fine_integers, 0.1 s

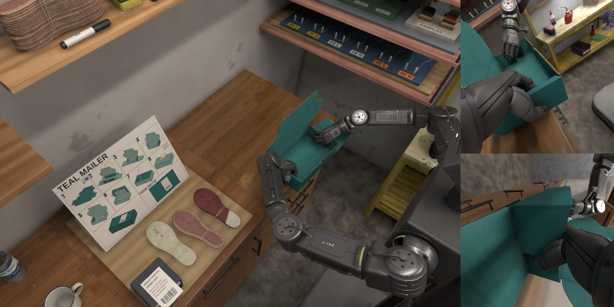R 545 -296 934, 70 3 -71, -4 100 0, 0, tips 12 33 103, 18 45 105, 3 43 105, -10 42 101, -23 42 92. L 513 -39 941, -24 0 -97, 4 100 -1, 21, tips 14 -24 103, 18 -56 105, 3 -58 105, -11 -62 102, -24 -56 92. Base. Camera 221 696 2082, 39 -47 -79, -76 -65 1
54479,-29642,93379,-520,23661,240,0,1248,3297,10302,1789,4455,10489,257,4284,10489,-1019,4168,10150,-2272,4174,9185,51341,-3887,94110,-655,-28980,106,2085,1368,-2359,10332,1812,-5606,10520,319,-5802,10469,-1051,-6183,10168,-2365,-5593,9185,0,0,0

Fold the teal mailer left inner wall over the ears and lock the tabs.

54635,-29696,92712,-541,23497,289,0,1388,4355,9926,1690,3708,10256,301,4009,10365,-974,4003,10029,-2222,4089,9118,51424,-3601,94157,-1564,-28822,1712,480,1367,-3954,9881,1703,-4354,10169,320,-5303,10319,-1052,-6065,10168,-2300,-5418,9176,6,-5,1
